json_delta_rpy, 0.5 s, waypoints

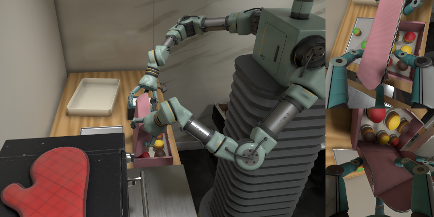R 590 -119 176, 36 54 -76, 7 80 60, 80, tips 0 -51 147, 41 23 147, -41 24 147. L 591 53 173, 34 -55 -76, -79 -61 8, 77, tips 0 47 147, 40 -23 147, -41 -22 147. Base. Camera 666 938 870, -14 -82 -55, -99 15 3

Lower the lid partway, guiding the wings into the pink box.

{"right": {"position": {"x": -16.7, "y": 4.2, "z": -13.0}, "rotation": {"roll": -1.2, "pitch": -6.3, "yaw": 7.2}, "grip": 0.54, "thumb": {"thumb_x": 0.0, "thumb_y": 5.7, "thumb_z": -0.1}, "index": {"index_x": 0.4, "index_y": 0.1, "index_z": 0.0}, "middle": {"middle_x": 0.3, "middle_y": -0.3, "middle_z": 0.0}}, "left": {"position": {"x": -16.0, "y": -3.1, "z": -11.7}, "rotation": {"roll": 0.8, "pitch": -6.9, "yaw": -6.7}, "grip": 0.53, "thumb": {"thumb_x": 0.0, "thumb_y": 0.2, "thumb_z": 0.0}, "index": {"index_x": 0.4, "index_y": -0.1, "index_z": 0.0}, "middle": {"middle_x": 2.7, "middle_y": 2.4, "middle_z": -0.2}}, "base": {"forward": 0.0, "left": 0.1, "turn_left": 0.0}}
